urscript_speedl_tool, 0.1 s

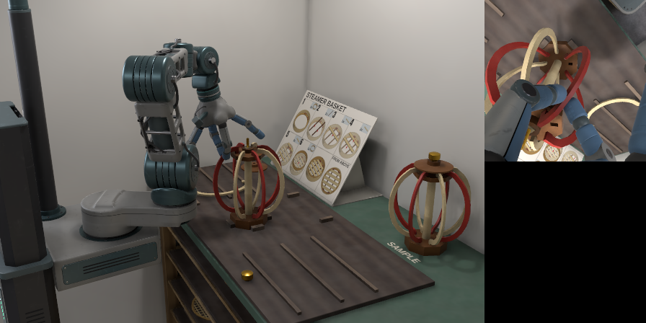R -59 518 1481, 20 98 9, -41 0 91, 3, tips 0 -11 158, 115 0 145, 0 10 158, -115 0 145. Base. Camera 753, -1 35 94, 100 2 0

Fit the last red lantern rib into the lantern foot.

speedl(in_tool([0.000, 0.000, 0.000, 0.00, 0.00, 0.00]), a=5)
rq_move(254)
set_thumb([0.000, 0.000, 0.000])
set_index([0.000, 0.000, 0.000])
set_middle([0.000, 0.000, 0.000])
set_ring([0.000, 0.000, 0.000])
set_base([0.000, 0.000, 0.00])
